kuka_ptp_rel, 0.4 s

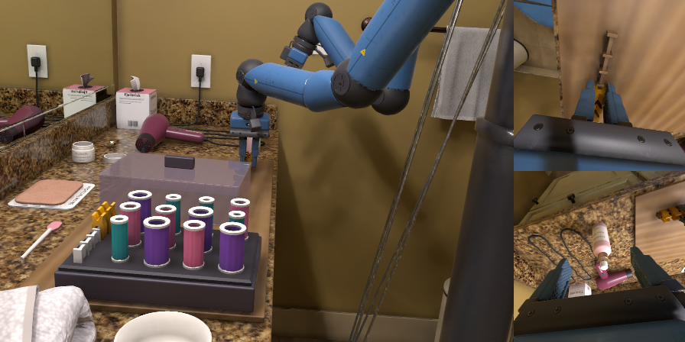R joints 49 -3 133 17 -111 -34, 355 -440 196, 39 -4 -92, 10 99 0, 94. L joints -48 28 65 7 -84 -41, 427 -212 42, 1 -18 -98, 100 1 0, 18. Torso joints 795. Base. Camera 356 1045 399, 4 -96 -29, -100 -6 6

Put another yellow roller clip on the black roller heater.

R: PTP_REL {A1 0.02, A2 -0.04, A3 0.07, A4 0.01, A5 -0.01, A6 -0.01}
L: PTP_REL {A1 -0.01, A2 -0.21, A3 4.61, A4 -0.02, A5 -4.37, A6 0.50}
L: GRIP(10.1)
